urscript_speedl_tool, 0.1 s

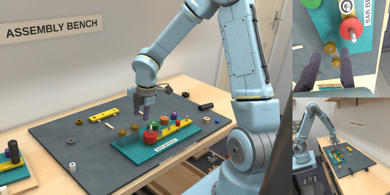R 21 495 848, 0 100 0, 67 0 -74, 38. Base. Camera 622, 2 44 90, 100 -5 0

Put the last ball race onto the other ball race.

speedl(in_tool([-0.194, -0.135, 0.045, 0.00, 0.00, 0.00]), a=5)
rq_move(122)
set_base([0.000, 0.000, 0.00])
